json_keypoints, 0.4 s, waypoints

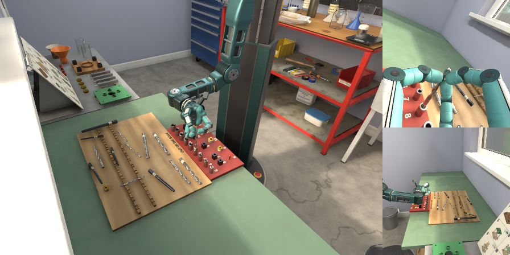R 471 43 122, 84 55 -4, 55 -84 -1, 5, tips 0 -15 136, 7 4 137, -8 4 137. Base. Camera 1065 384 657, -69 -41 -60, -52 85 1
{"arm": {"points": [370.3, -23.0, 126.8, 463.8, 53.1, 122.2, 477.3, 32.5, 121.9], "thumb": [0.0, -15.0, 136.4], "index": [6.9, 4.0, 137.1], "middle": [-7.6, 4.4, 137.0]}, "base": [0.0, 0.0, 0.000]}

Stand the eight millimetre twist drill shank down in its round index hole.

{"arm": {"points": [370.3, -23.0, 114.9, 465.1, 51.2, 110.2, 476.0, 34.4, 110.0], "thumb": [0.0, -11.4, 134.7], "index": [2.0, 1.0, 133.4], "middle": [-2.6, 1.4, 133.2]}}
